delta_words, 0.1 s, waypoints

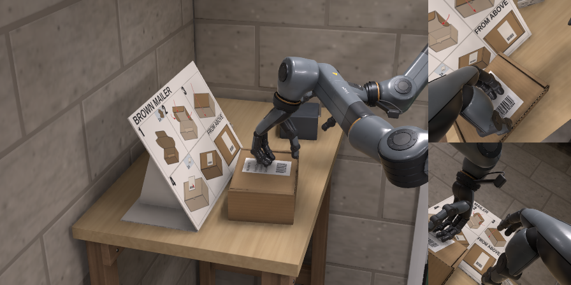R 244 601 1475, -77 64 1, -64 -77 2, 83, tips 16 -3 124, 28 96 125, 6 97 124, -17 96 121. L 150 663 1356, 30 95 -12, 86 -32 -38, 48, tips 17 -15 123, 26 -79 125, 6 -80 125, -15 -79 121. Base. Camera 773, -1 42 91, 100 2 0

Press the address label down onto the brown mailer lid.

R right 1 up 1 ccw 1 close 1t500500500i500500500m500499500r500500500 L right 28 up 3 near 6 tipaway 1 tipright 1 close 1t500500500i500500500m500500500r500501500 B500500500
